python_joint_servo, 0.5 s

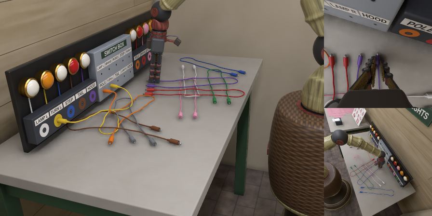R joints 14 26 26 77 6 43 -38, 700 -150 822, 14 4 -99, 32 -95 1, 13. Torso joints 97. Base. Camera 127 1161 1331, 35 -84 -42, -93 -37 -4
arm.servo_j([0.251, 0.462, 0.453, 1.345, 0.108, 0.756, -0.657])
arm.gripper.move(0.013)
torso.move(0.097)
base.move(0.000, 0.000, 0.000)

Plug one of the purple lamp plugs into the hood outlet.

arm.servo_j([0.248, 0.447, 0.441, 1.345, 0.102, 0.782, -0.639])
arm.gripper.move(0.007)
